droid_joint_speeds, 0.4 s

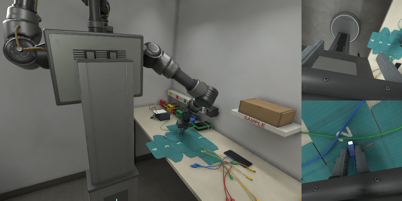R joints -43 45 19 88 -37 -22 62, 194 -621 17, 30 -9 -95, -28 -96 0, 16. L joints 162 -3 -103 112 -31 57 -130, 260 -58 639, 0 0 -100, 0 -100 0, 110. Torso joints 913. Base. Camera -680 94 653, 85 -42 -32, -43 -90 3

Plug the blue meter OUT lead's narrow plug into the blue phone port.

[-0.07, 0.02, 0.08, 0.12, -0.05, -0.04, 0.10, 1.00, 0.00, 0.00, 0.00, 0.01, 0.00, 0.00, 0.00, 0.00, 0.000, 0.000, 0.000, 0.000]
